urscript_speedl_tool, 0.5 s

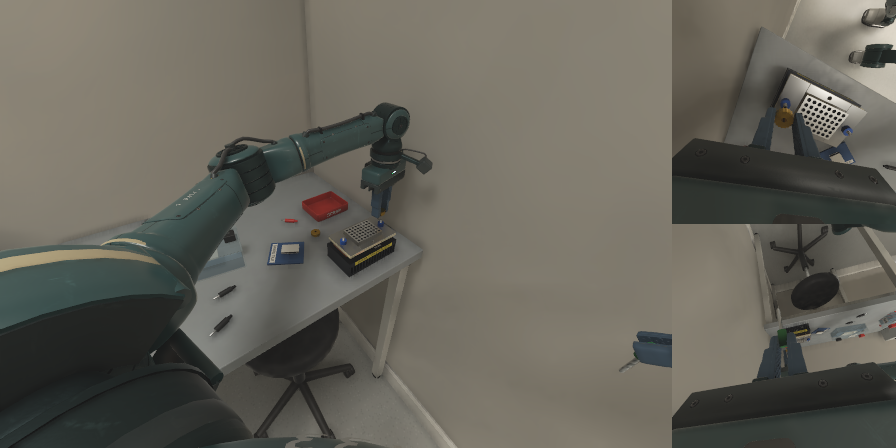R 341 268 136, -42 71 56, -81 -2 -59, 10. L 109 346 522, 1 100 0, -68 1 -74, 25. Base. Head 36 37. Camera 458, 0 60 80, 100 0 0

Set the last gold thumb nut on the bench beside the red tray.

speedl(in_tool([0.000, 0.000, 0.000, 0.00, 0.00, 0.00]), a=5) # right
rq_move(254) # right
speedl(in_tool([-0.095, -0.009, -0.004, 0.01, -0.01, 0.64]), a=5) # left
rq_move(211) # left
set_base([0.000, 0.000, 0.000])
set_head([0.00, 0.00])
